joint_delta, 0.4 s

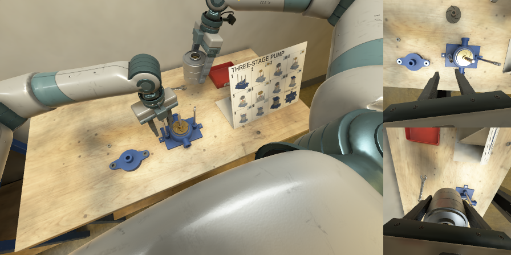R joints 97 59 -99 110 -80 74 -36, 570 -297 242, 3 24 -97, -100 9 0, 95. L joints 80 7 -90 115 80 -93 115, 427 -77 173, 0 -1 -100, 12 -99 1, 50. Torso joints 840. Base. Head -28 60. Camera 117 -35 688, 44 -23 -87, -47 -88 0

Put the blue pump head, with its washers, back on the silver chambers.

R505470510645468480679490 L454653437597421550382500 T502 B500500500 E500500
